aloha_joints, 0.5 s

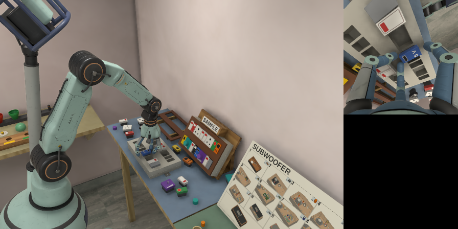R joints -16 15 114 -1 43 -109, 384 121 858, -5 2 -100, -58 81 5, 49, tips 0 -17 146, 54 31 147, -16 9 146. Torso joints 177. Base. Camera 60 -991 1735, 31 80 -51, 93 -38 -2
[-0.273, 0.258, 1.985, -0.023, 0.759, -1.910, 0.34, 0.000, -0.017, 0.146, 0.054, 0.031, 0.147, -0.016, 0.009, 0.146, 0.177, 0.000, 0.000, 0.000]

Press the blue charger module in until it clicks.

[-0.284, 0.205, 1.990, -0.038, 0.790, -1.648, 0.34, 0.000, -0.016, 0.146, 0.053, 0.031, 0.147, -0.015, 0.009, 0.146, 0.177, 0.000, 0.000, 0.000]
